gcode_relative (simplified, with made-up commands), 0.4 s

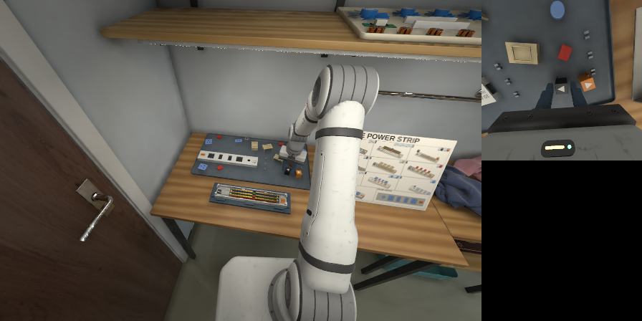R 580 -55 35, 0 0 -100, -35 -94 0, 34. Base. Camera 3 153 726, 67 2 -74, 4 -100 0

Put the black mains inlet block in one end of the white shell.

G91 G1 X0.5 Y-0.4 Z0.1 A0.0 B0.0 C0.0 S0.0
